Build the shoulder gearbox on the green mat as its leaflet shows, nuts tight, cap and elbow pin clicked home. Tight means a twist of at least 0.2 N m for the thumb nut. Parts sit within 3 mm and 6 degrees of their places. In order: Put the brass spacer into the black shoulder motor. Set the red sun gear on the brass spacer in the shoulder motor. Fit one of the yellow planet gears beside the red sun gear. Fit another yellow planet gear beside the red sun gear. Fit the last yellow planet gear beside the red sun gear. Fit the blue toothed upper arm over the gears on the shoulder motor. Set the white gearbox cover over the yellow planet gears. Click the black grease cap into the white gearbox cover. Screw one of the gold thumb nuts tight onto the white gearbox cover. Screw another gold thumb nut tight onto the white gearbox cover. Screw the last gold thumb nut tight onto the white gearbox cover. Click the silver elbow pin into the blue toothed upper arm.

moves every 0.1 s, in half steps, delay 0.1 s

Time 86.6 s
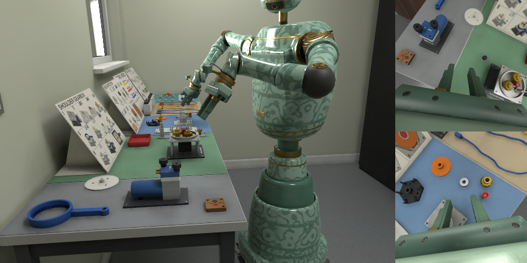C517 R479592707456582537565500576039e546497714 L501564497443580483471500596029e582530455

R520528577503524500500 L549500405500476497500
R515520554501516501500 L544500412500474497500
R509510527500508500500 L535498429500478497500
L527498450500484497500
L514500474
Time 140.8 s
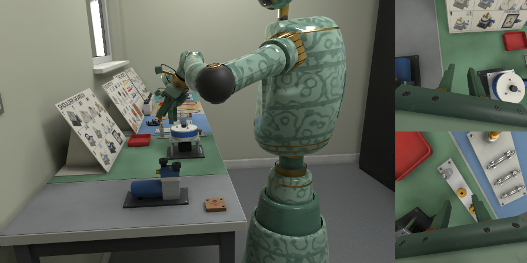C517 R466596614500600500529500596044e534548639 L463564506446583514525500597028e507527429

L469500403499470501500
L471500407499472501500
L476498424499478501500
L483498447501484501500
R501500501 L494498473
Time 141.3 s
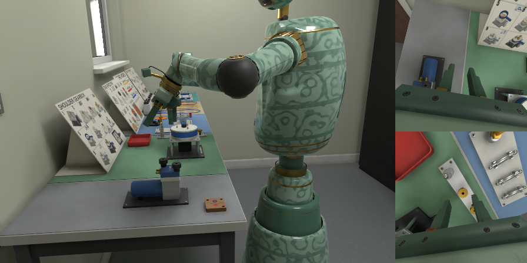C517 R466596614500600500529500596044e534548638 L455564482443582500501500600028e519522418

hold
L500500500
L500500500
R500502500
R503520503
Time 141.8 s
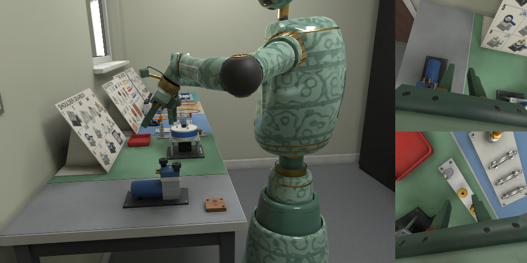C517 R466596614500600500529500596044e534548638 L455564480443582500499500600028e521521417

R504538504
R504542504
R503536503
R501530501499500501500
R500524500
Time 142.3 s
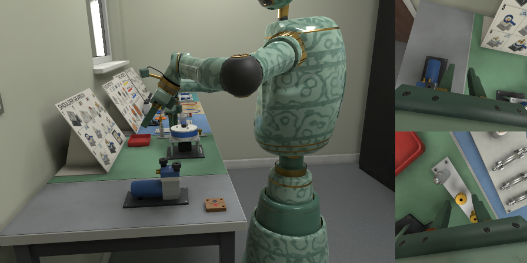C517 R467607615500600499529501596044e536552636 L455564480443582500499500600028e521521417

R501516499
hold
hold
R501498501500500500460
R500498500500500500460
